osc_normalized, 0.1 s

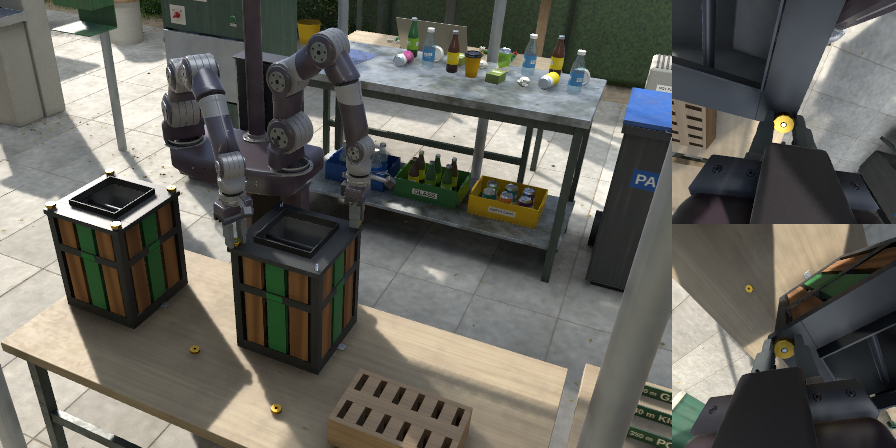R 332 169 370, 0 0 -100, -93 38 0, 29. L 86 416 372, 0 -1 -100, -99 -13 0, 28. Base. Camera 1566 1044 1323, -78 -36 -51, -44 90 2

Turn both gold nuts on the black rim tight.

[-0.003, 0.001, 0.001, 0.000, 0.000, 0.000, 0.08, -0.003, 0.003, -0.001, 0.000, 0.000, 0.000, 0.08, 0.000, 0.000, 0.000]
